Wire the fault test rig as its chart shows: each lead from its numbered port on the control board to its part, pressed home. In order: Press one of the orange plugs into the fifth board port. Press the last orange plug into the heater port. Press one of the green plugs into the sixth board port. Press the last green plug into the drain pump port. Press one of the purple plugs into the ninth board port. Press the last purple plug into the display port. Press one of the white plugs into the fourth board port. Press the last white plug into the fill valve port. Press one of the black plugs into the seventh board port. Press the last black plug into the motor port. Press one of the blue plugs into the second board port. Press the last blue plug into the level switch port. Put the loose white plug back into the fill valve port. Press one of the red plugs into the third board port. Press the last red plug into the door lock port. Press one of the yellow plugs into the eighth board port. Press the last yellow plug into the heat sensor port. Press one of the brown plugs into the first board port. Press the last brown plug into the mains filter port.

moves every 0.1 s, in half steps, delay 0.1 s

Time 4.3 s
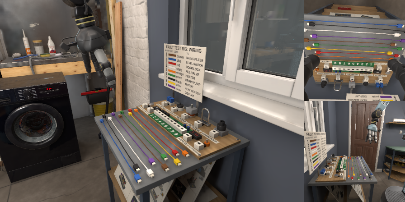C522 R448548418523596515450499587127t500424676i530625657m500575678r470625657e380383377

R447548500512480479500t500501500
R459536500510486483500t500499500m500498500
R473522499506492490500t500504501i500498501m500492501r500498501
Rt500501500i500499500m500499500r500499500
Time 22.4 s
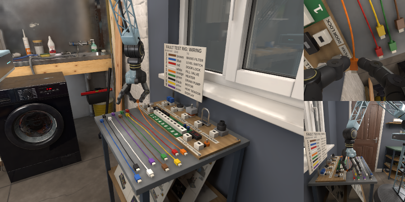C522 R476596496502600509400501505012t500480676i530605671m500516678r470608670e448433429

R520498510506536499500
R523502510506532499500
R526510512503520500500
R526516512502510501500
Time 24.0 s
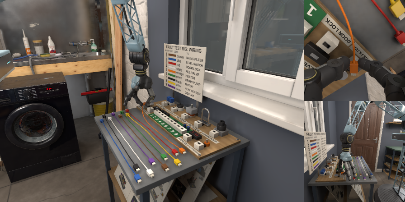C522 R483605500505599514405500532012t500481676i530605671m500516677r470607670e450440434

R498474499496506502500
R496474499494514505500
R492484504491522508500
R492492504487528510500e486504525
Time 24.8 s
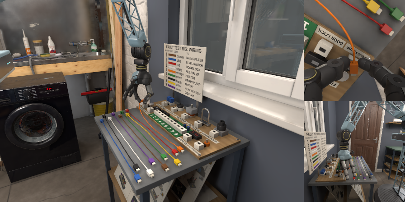C522 R480600500496600501419496558012t500480676i530605671m500516677r470607670e446440440

R489500502486532512500
R492498501484532511500
R492500501483530512500
R490500500485530514500
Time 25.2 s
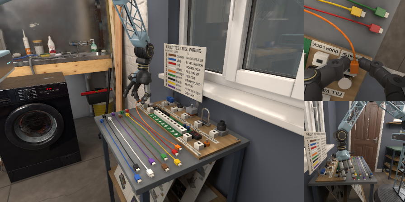C522 R478599500486599493435497576012t500481675i530605671m500517678r470607670e446444444

R490502500486530512500
R493508500489528512500
R494514501489522512500
R500526500492512511500
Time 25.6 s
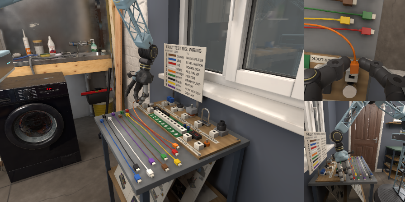C522 R476600500475596488452499588012t500481675i530605671m500517678r470607670e447450446

R500532500494504508500
R503524502499500502500
R506506505503500492500
R508490503510500483500
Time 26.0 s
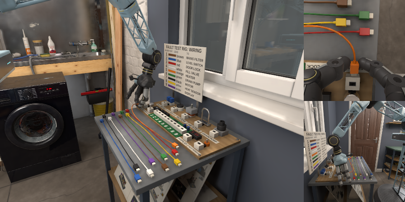C522 R476605501471594485455500590012t500481675i530605671m500517678r470607670e449456447

R506482502514500475500
R506480502515500469500
R508482506517498468500
R511484506517500468500
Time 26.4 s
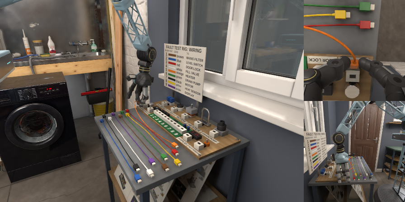C522 R478603502489599495456500590012t500481675i530605671m500517678r470607670e442442447

R511488506517500468500
R509492504513500472500
R508494503507498480500
R504498501503500490500
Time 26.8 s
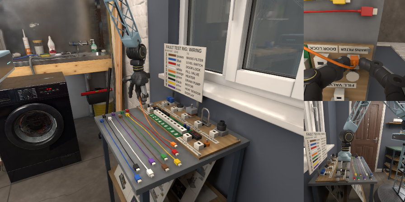C522 R481600503510599505455500590012t500481675i530605671m500517678r470607670e433435452

R503500500501500496500
hold
hold
Rt500505498i500501500m500491497
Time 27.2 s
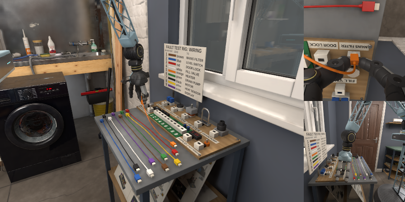C522 R481600503513599506455500589012t500481675i530605671m500517678r470607670e432434453

R500494500t500512495m500481492r500500499
R500474497t500519492i500498501m500471486r500499500
R501448496t500521491i500494503m500468484r500496502
R504418491503500500500i500493504r500492505
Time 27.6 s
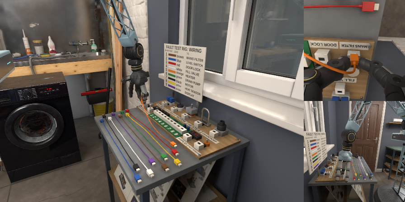C522 R481597503513599506455501589009t500483675i530605671m500516678r470607670e431430451

R509404484i500493504r500492505
R522414464t500519491i500494503r500493504
R537436443500500503500
R552466424
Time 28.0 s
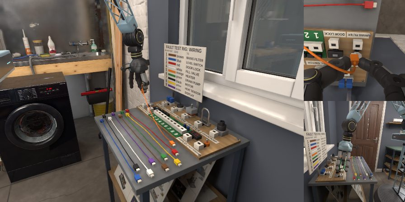C522 R483581499514599507455500589009t500483675i530598675m500516678r470599675e429420443

R561486411
R562498407503500502500
R562502407i500499501r500499500
R563502405
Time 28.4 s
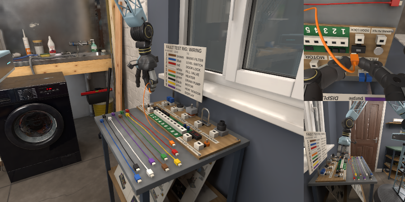C522 R497576479512599509455498589009t500483675i530596676m500516678r470597676e438416423

R564504408502500501500
R559516414i500499500r500498501
R554534421502502501500
R537562443502502501500
